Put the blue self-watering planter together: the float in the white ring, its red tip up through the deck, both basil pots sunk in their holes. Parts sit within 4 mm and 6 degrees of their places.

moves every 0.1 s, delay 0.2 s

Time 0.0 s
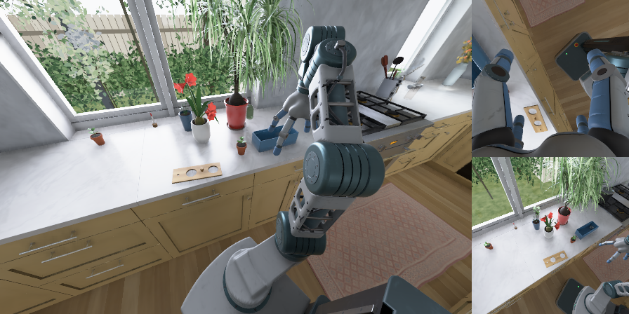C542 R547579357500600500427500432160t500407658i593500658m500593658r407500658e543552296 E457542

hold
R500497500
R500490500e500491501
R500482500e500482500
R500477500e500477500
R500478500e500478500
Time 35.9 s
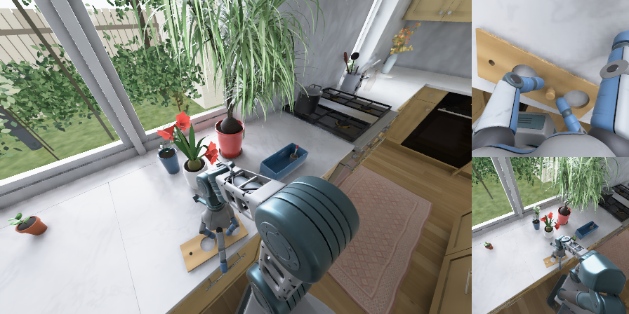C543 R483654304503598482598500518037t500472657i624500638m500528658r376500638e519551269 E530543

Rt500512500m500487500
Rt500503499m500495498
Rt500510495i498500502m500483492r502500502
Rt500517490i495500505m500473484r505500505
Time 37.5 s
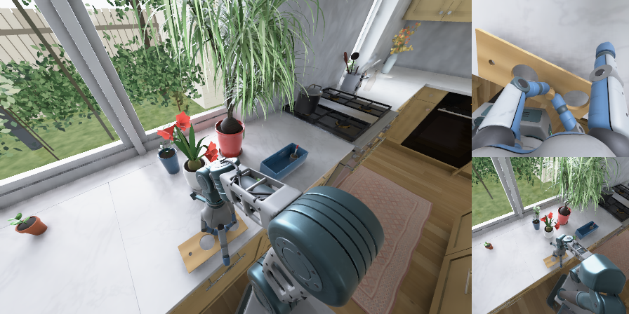C543 R484644305500599487595504531011t500485656i607500651m500515656r396500653e525551262 E530543

R504475503506483505500r505500502
R505475504507483505500
R507474505507482505500r502500501
R508474506508481504500r502500501
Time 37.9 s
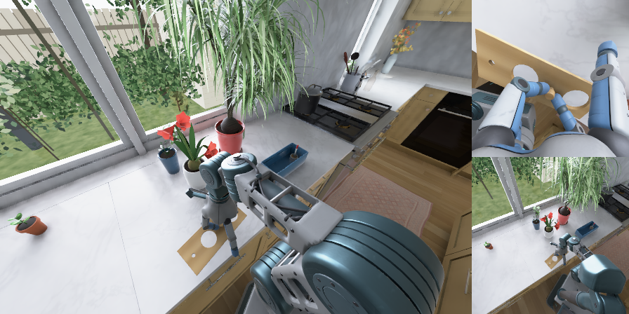C543 R485633306494600496583508555011t500485656i609500650m500515656r401500655e534553255 E530543

R510475509508482503500
R512476511508482503500
R514478513509481502500
R516480514509481501500
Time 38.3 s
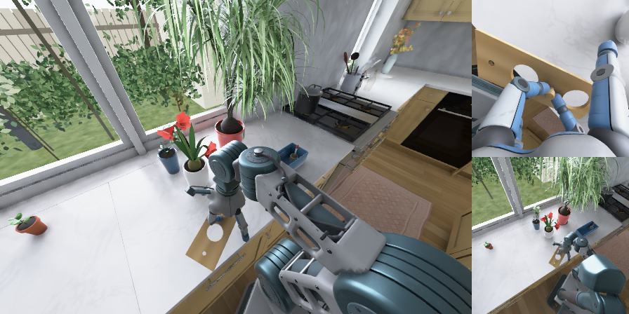C543 R489623310488599506565504576011t500485656i609500650m500515656r403500656e541555250 E530543

R517482515509482500500
R519485517510482499500
R520489518510481498500
R521492519509481496500
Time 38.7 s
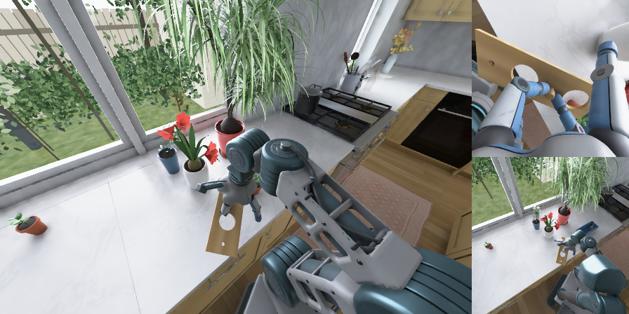C543 R496615317484598516541492591011t500485656i609500650m500515656r403500656e546557247 E530543

R522494520508482495500
R522496520508482495500
R523498520508481495500
R524499520508481494500
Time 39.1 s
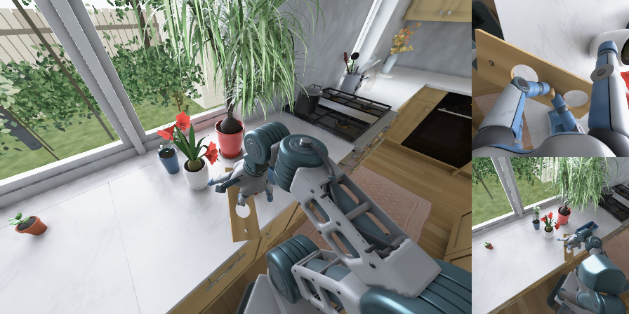C543 R505612325485596523514479597011t500485656i609500650m500515656r403500656e547558246 E530543

R525500519508481494500
R525500519508482494500
R525500519508482493500
R524500519507482492500
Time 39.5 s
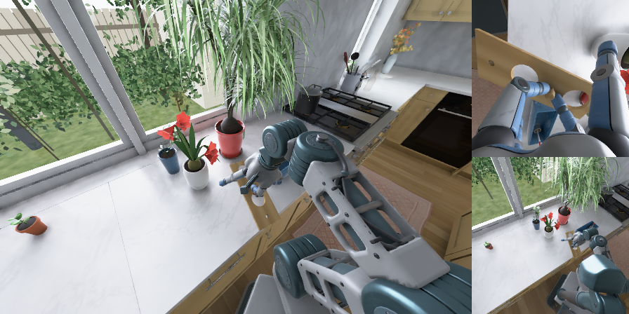C543 R516612334485594530484468593011t500485656i609500650m500515656r403500656e548557246 E530543

R524500519507482492500
R525500519507482492500
R525500519507482492500
R524501519507482491500
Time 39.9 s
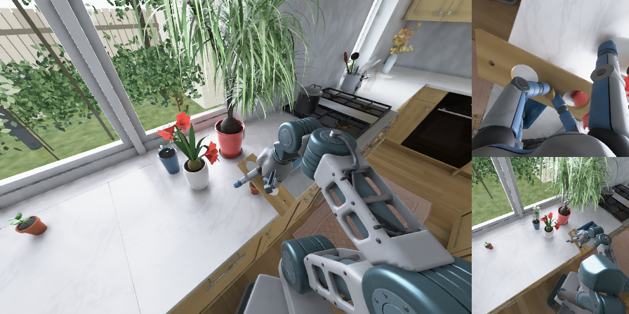C543 R526613342486592536456462581011t500485656i609500650m500515656r403500656e549556248 E530543

R524501520507482491500
R524500520507482491500
R524499520507482491500
R523500521507482491500
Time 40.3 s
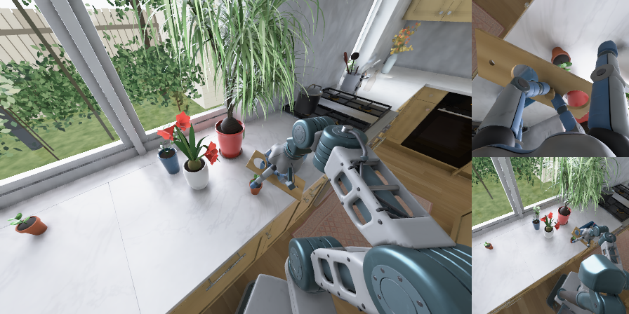C543 R536613351487590541431462562011t500485656i609500650m500515656r403500656e551555253 E530543

R522500521506482491500
R521500522506482490500
R520501523506482490500
R518502524506482490500
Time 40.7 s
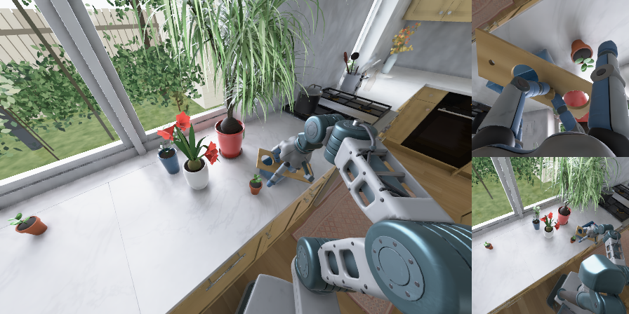C543 R546613360487588545413468538011t500485656i609500650m500515656r403500656e553553259 E530543

R516502525505482490500
R515503527504482490500
R513505529504482490500
R510508530504482491500
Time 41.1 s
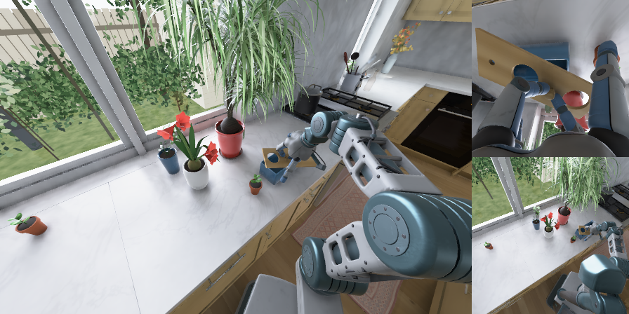C543 R553614371487587548403480510011t500485656i609500650m500515656r403500656e557551269 E530543

R508511528504483491500
R507513526504484491500
R505515520503485492500
R502516515503487494500
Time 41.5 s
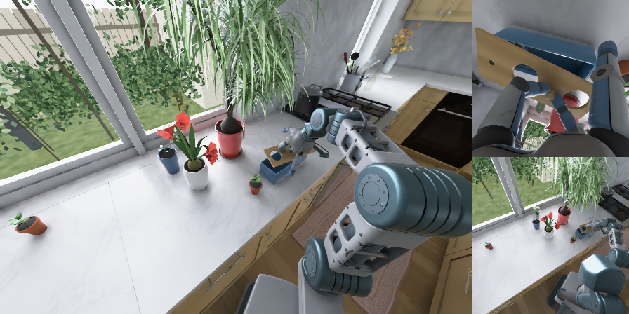C543 R557619383486587548402494484011t500485656i609500650m500515656r403500656e560552281 E530543

R501516509502491496500
R501514505502494497500
R500509502501497498500
R500503499
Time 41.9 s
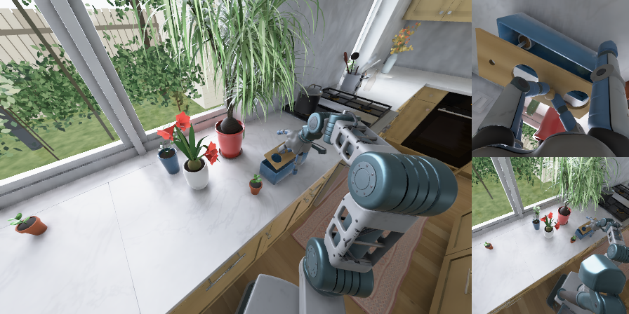C543 R558626388485586548405501469011t500485656i609500650m500515656r403500656e562553287 E530543

hold
hold
hold
hold
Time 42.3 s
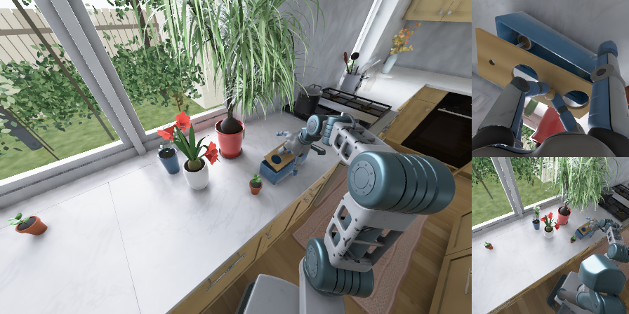C543 R558626388485586548405502468011t500485656i609500650m500515656r403500656e562553287 E530543

R500500501499500501500
R500501502496500501500
R500502503495500502500
R499502503494500503500
R500503502494500503500
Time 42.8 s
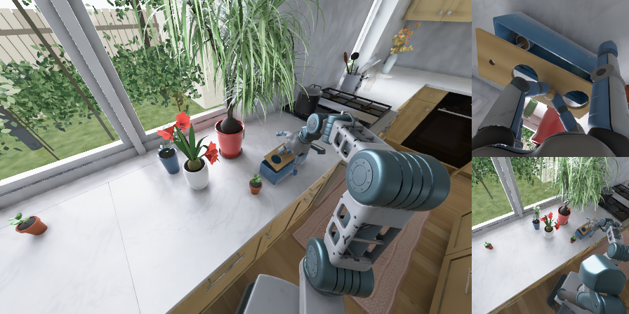C543 R557627389484588544405499468011t500485656i609500650m500515656r403500656e562554290 E530543

R501504502494499502500
R500505501494499502500
R500505501495500502500
R500506501497500502500
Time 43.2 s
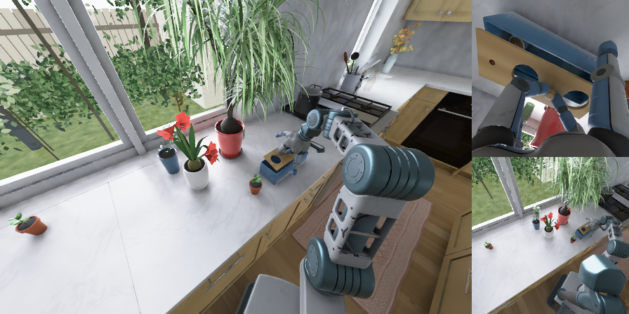C543 R557629389480591536406492468011t500485656i609500650m500515656r403500656e565556296 E530543

R500507501
R502507501500500500500
R502507501501500499500
R501507500501500498500
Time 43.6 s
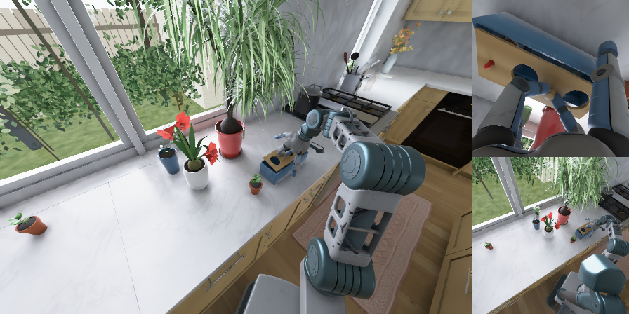C543 R557632390479592533406490468011t500485656i609500650m500515656r403500656e566557299 E530543

R499506499502500498500
R499505498502500498500
R500504497501500498500
R500502498
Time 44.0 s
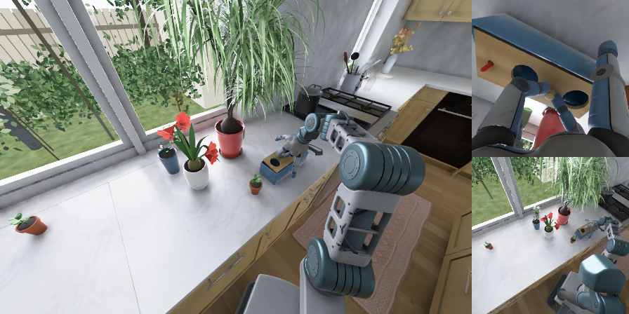C543 R558635389481592535406493468011t500485656i609500650m500515656r403500656e564557298 E530543

hold
hold
Rt500519489m500471480
R500501500t500514493m500478487r501500500
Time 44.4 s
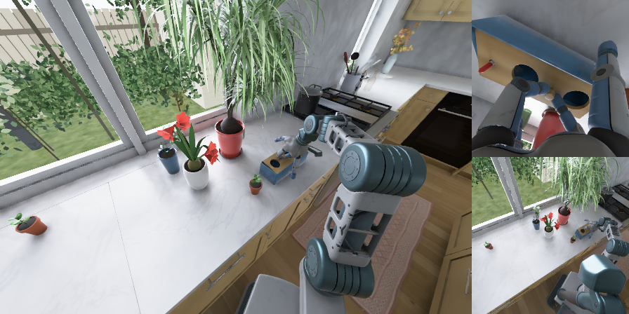C543 R558635389482592536405494468011t500485656i609500650m500515656r403500656e564557297 E530543

R500502500t500510495m500484491
R500503500t500508496m500488493
R500503500t500506497m500490495
R500504500t500505498m500492496r499500500
R499504501t500504499m500493497
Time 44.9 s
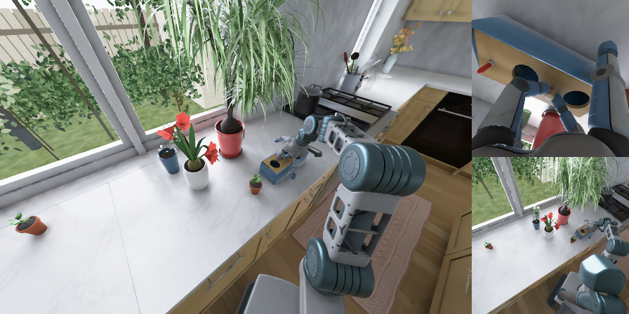C543 R558636389482592536405494468012t500484656i609500650m500516657r404500656e564557298 E530543

R499503502t500503499i501500499m500494497r498500499
Rt500502499i503500498r496500498
Ri504500497m500494497r494500497
Rt500501500m500495498r493500497
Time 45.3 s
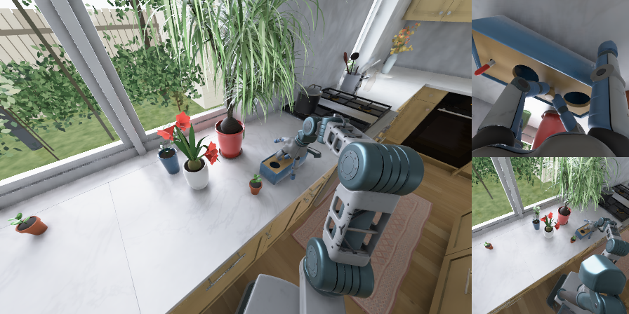C543 R557637390482592536405494468013t500485656i609500650m500517657r402500656e564557298 E530543

Ri503500498r494500497
Rt500501500m500496499r497500498
Ri499500500m500499500r502500501
R499501500t500499500i499500501m500501500r504500502
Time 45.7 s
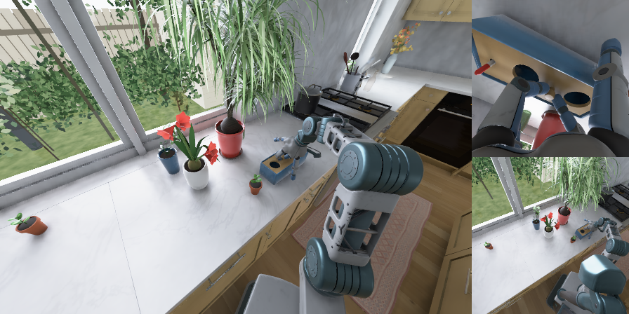C543 R557637390482592536405494468014t500484656i613500647m500517657r395500652e564557298 E530543

Rt500496500m500503500
R500499499t500494500m500505499
R502493495t500481501i505500496m500516500r490500494
R505486490t500472500i507500494m500524500r486500491
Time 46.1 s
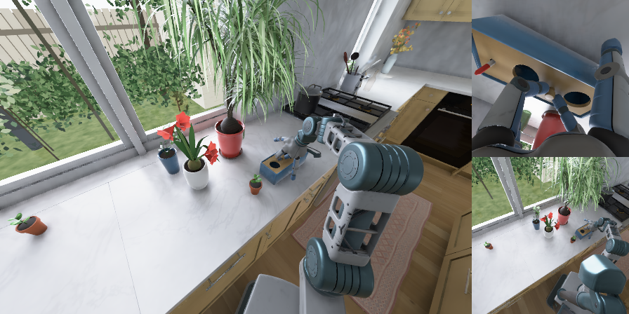C543 R557637390482592536405494468018t500482656i612500648m500519658r398500653e564557298 E530543

R505480483501501500500t500479500i509500492r486500490
R502479475t500490501i506500495m500512500r488500491
R492483464501501499500i505500496r491500493
R483488456502502499500i503500497r494500495
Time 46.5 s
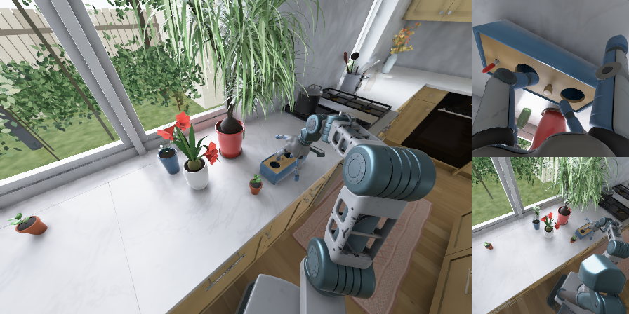C543 R559631384483591537405494469066t500456657i620500642m500541658r384500645e564554289 E530543

R474493454502502499500t500501500
R468497455501502499500e481499451
R462499460501502499500r499500499
R458500463501502499500
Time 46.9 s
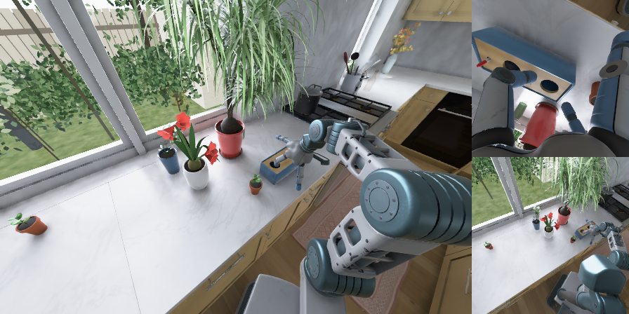C543 R551626366485590540404497471070t500455658i623500639m500544658r377500639e557551268 E530543

R459502468501501499500
R463503474500501499500
R467504482500501499500
R472505488500501499500
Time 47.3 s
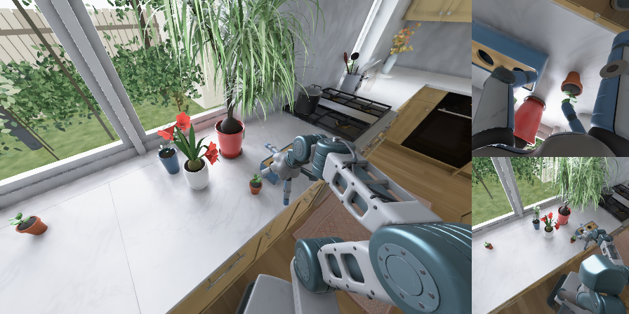C543 R534627352487589543403499474069t500456658i624500639m500544658r376500638e553555253 E530543

R479505492500501499500
R486504495
R493502498
hold
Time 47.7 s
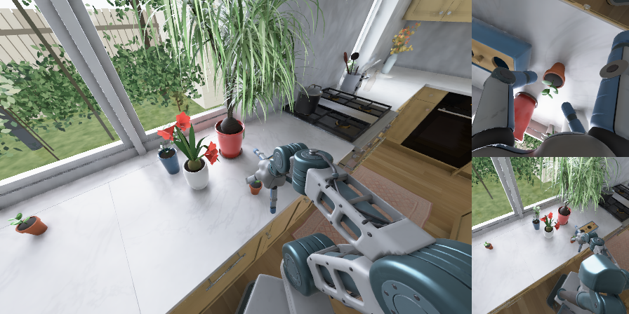C543 R524629347489589544403500476069t500456658i624500639m500544658r376500638e552556251 E530543

hold
R500504502t500495500m500506500
R499509505t500493500m500508500
R498515508
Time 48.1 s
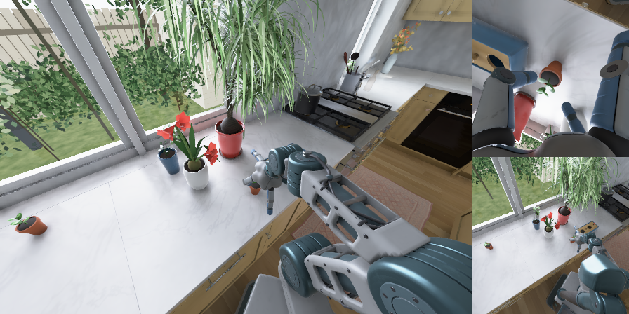C543 R522630347489589544403500476072t500455658i624500639m500545658r376500638e551555251 E530543

R497520510m500503500
R497523511
R497522511
R498518509
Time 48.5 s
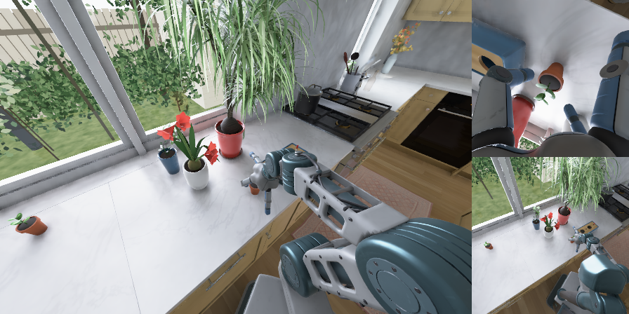C543 R521638351489589543403500476083t500449658i624500639m500551658r376500638e549553258 E530543

R498514507
R499510505
R499507503
R500504501
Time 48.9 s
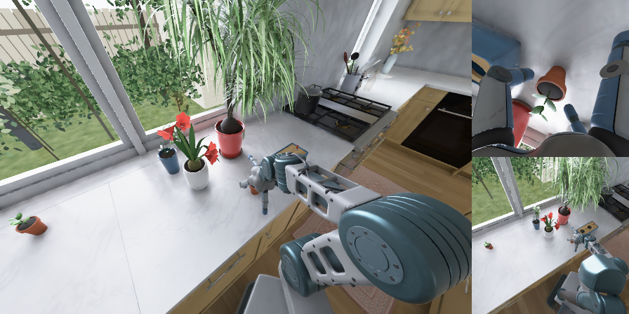C543 R520644354489589543403500476083t500449658i624500639m500551658r376500638e547552265 E530543

hold
R500500500
hold
Rt500506500m500494500
Rt500512500m500488500
Rt500513500m500488500
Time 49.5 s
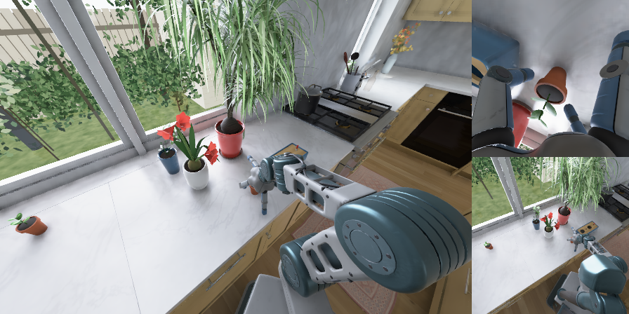C543 R520645354489589544403500476083t500449658i624500639m500551658r376500638e546552266 E530543

Rt500502499m500498499
Rt500506498i499500501m500492498r502500502
Rt500511497i496500503m500484496r505500505
Rt500516496i493500506m500477493r507500506
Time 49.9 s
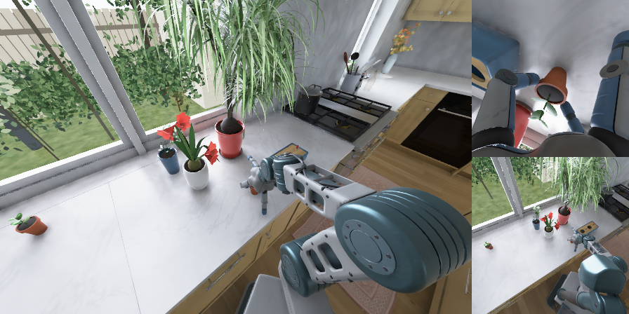C543 R520645354489589544403500476062t500460657i624500639m500541657r376500638e546552266 E530543

Rt500513496i493500506m500479493r507500505
Rt500513496i493500505r507500505
Ri493500505r507500505
Ri493500505r507500505
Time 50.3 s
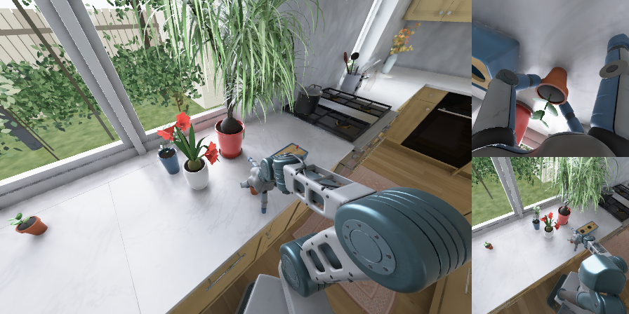C543 R520645354489589544403500476053t500464657i617500644m500537657r384500645e546552266 E530543

Ri493500505r507500505
Ri493500505r507500504
R500499500i494500503r507500504
R502492500i498500501r507500504
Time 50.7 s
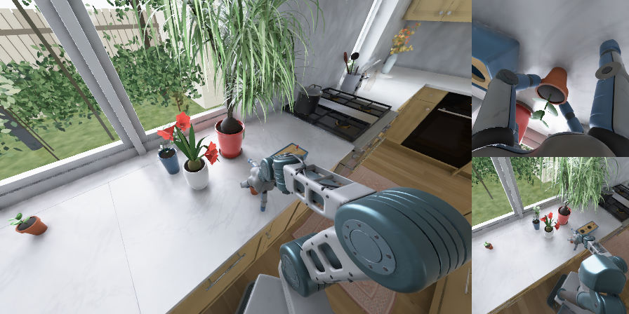C543 R520645354489589544403500476053t500464657i608500650m500537657r392500650e546552266 E530543

R504483500i499500500r507500503
R511473499501501500500i497500502
R520466499500502500500
R529464501500503500500
